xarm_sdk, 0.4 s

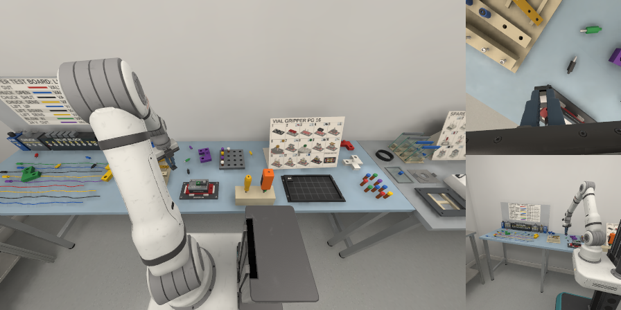R 234 -447 146, 0 0 -100, -71 -71 0, 9. Base. Head -90 46. Camera -76 69 738, 0 -70 -72, -100 0 0
arm.set_servo_cartesian([233.9, -446.6, 145.9, 180.0, 0.0, -45.1])
arm.set_gripper_position(71)
base.move(0.0, 0.0, 0.0)
head.move(-90.0, 45.9)

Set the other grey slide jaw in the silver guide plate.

arm.set_servo_cartesian([152.2, -393.3, 139.7, 180.2, 0.4, -12.5])
arm.set_gripper_position(1)
head.move(-89.9, 45.9)
